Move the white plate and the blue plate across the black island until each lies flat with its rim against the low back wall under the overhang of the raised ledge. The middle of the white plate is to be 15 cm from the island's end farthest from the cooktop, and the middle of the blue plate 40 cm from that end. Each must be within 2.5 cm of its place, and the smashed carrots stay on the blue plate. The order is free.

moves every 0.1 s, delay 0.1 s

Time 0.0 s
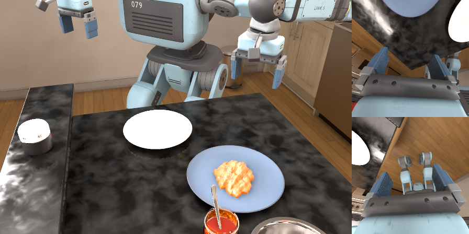C533 R421577485500600500415500552094e345545549 L544588424500600500415500552094e624556482

hold
L504504495500504500500
L509509486499510501500
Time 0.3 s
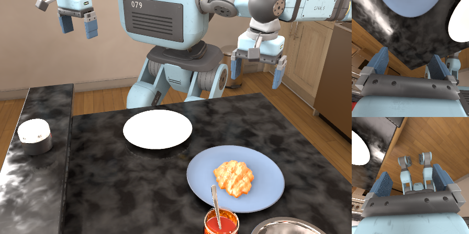C533 R421577485500600500415500552094e345545549 L544588424500600500415500553094e624556482

L515517477499514501500
L519523471499516501500
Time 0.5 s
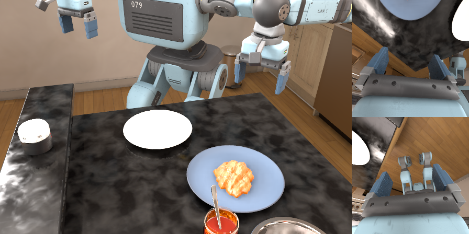C533 R421576485500600500415500552094e345545549 L547590420499600499421500561094e625557483

L520528469499518501500
L520531469499519501500
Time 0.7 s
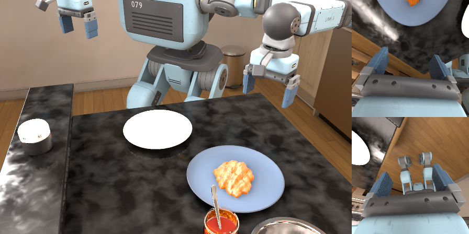C533 R421577485500600500415500552094e345545549 L552596413498600499429499570094e625558483

L519534471499518502500
L518536473498518502500
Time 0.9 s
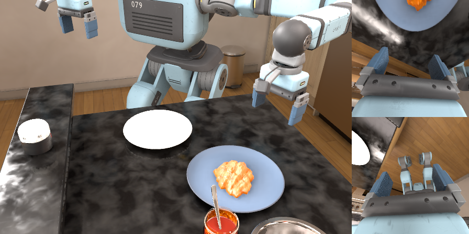C533 R421577485500600500415500552094e345545549 L556603407497600499440499580094e624558482

L516538476498518501500
L514538479499518501500
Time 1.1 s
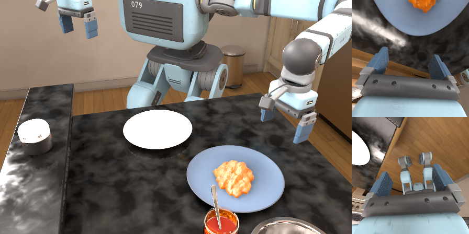C533 R421576485500600500415500552094e345545549 L560612401495600499452499587094e623558481

L510532484499517501500
L507525489498515501500e496504494
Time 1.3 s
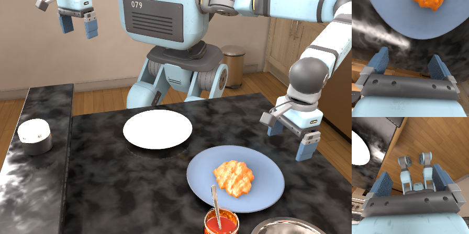C533 R421577485500600500415500552094e345545549 L563620397495600499464499593094e622558479

L503515494498511501500e499505498
hold
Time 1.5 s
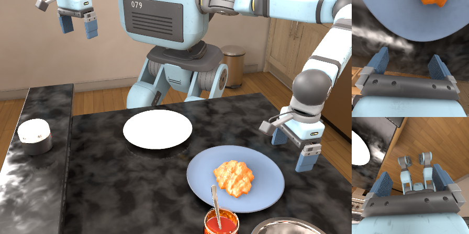C533 R421577485500600500415500552094e345545549 L564625395494600499474500597094e621559478

hold
L500499500500500500500
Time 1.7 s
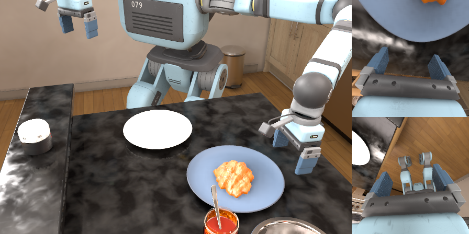C533 R421576485500600500415500552094e345545549 L564625395493600498476500597094e621559478

hold
L499503500
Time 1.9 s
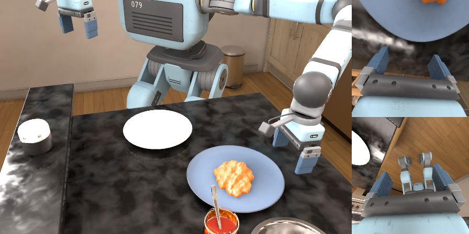C533 R421577485500600500415500552094e345545549 L564625395493600498476500597094e621559478

L497512499
L494519498
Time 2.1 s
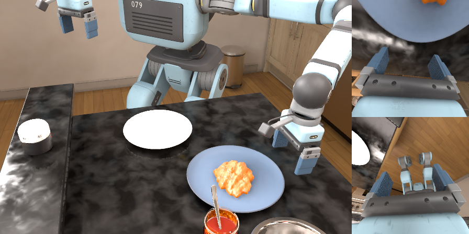C533 R421576485500600500415500552094e345545549 L564626395493600498476500597094e621559478

L489518497
L484512496
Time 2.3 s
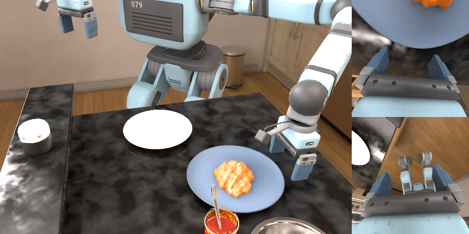C533 R421577485500600500415500552094e345545549 L562631394493600498476500597094e619559476

L480506496
L477501495
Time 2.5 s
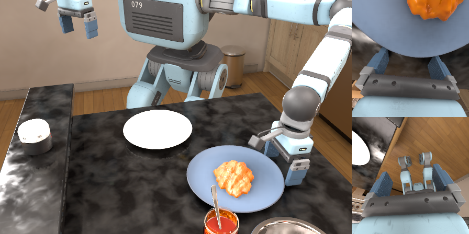C533 R421577485500600500415500552094e345545549 L558633393493600498476500597094e617559473

L469500493
L462500491
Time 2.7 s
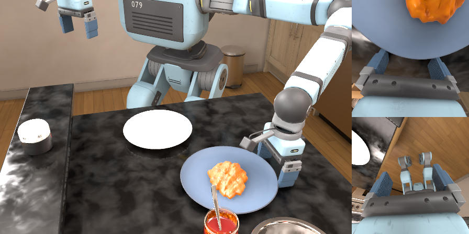C533 R421576485500600500415500552094e345545549 L553633392493600498476500597094e614558471

L458500490
L456500490e468491477
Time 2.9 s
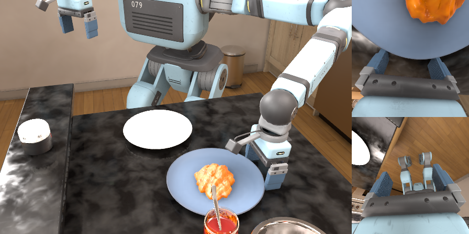C533 R421576485500600500415500552094e345545549 L544633390493600498476500597094e609557466

L455500490
L455499489
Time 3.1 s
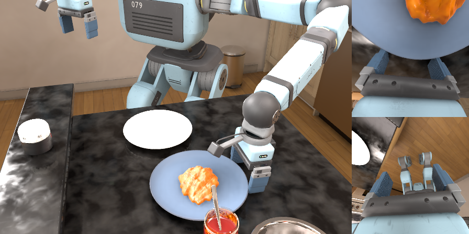C533 R421577485500600500415500552094e345545549 L534633387493600498476500597094e602555461

L454500489
L454500489
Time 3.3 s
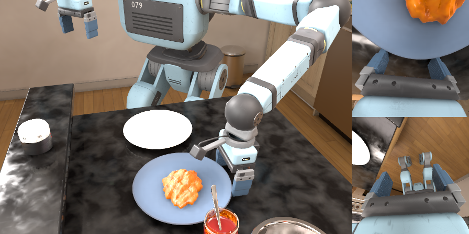C533 R421576485500600500415500552094e345545549 L525633385493600498476500597094e594554456

L455500490e462497483
L455499490
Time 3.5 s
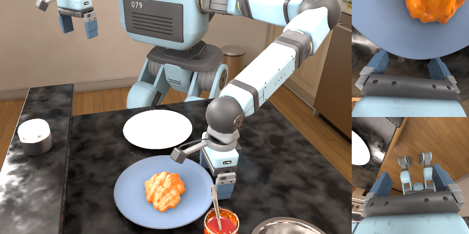C533 R421576485500600500415500552094e345545549 L515633382493600498476500597094e586554452

L455499489
L455500489
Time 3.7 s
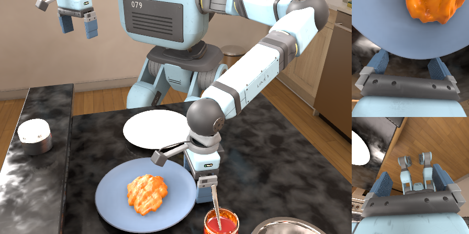C533 R421576485500600500415500552094e345545549 L505633380494600499476500597094e577554448

L455500489
L457500490e458504491
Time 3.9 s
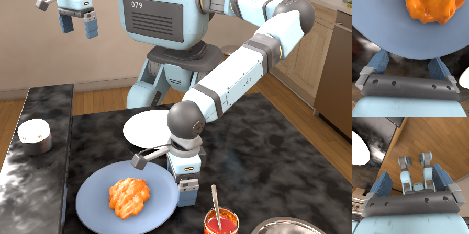C533 R421576485500600500415500552094e345545549 L495633378494600498476500597094e568555445

L461500491e460503493
L467500492e465504495
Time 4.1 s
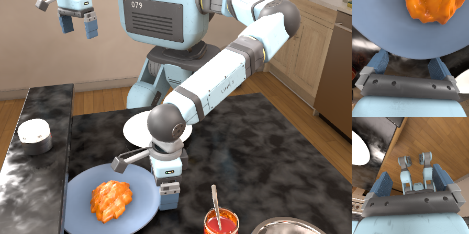C533 R421577485500600500415500552094e345545549 L485633375494600499476500597094e559556443

L475500494
L483500496
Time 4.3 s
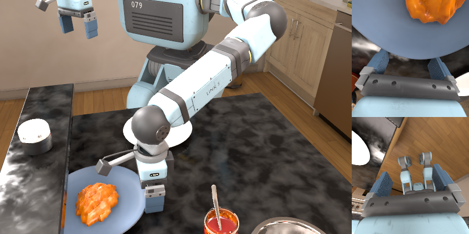C533 R421577485500600500415500552094e345545549 L479633374494600499476500597094e551557442

L488500498
L491500498
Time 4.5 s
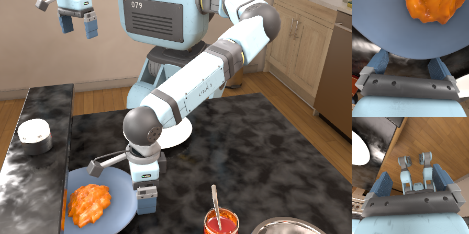C533 R421577485500600500415500552094e345545549 L475633373493600498476500597094e547558442

hold
hold
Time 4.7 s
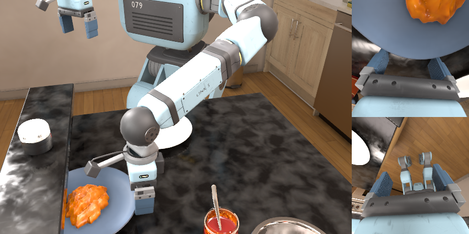C533 R421576485500600500415500552094e345545549 L475633373494600499476500597094e545558442

hold
L508494504
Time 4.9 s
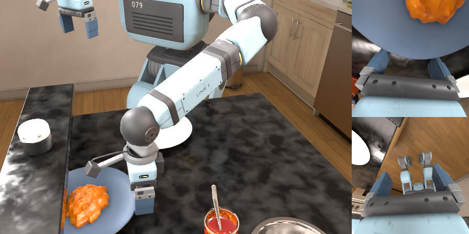C533 R421576485500600500415500552094e345545549 L475633373494600499476500597094e545558441

L520487510
L528482523e543480506
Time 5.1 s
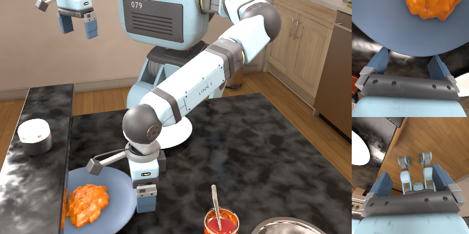C533 R420577485500600500415500552094e345545549 L477631374493600498476500597094e547557442

L529479536500501500500e548477509
L526479543e549480512
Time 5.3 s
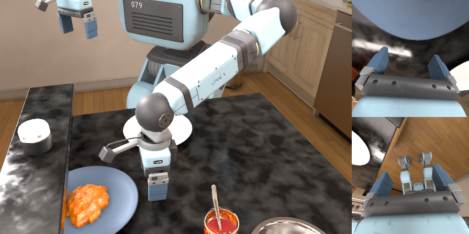C533 R421576485500600500415500552094e345545549 L483627380493600498476500597094e556553443

L523481546501501500500e547485514
L523485547501502500500e545489516
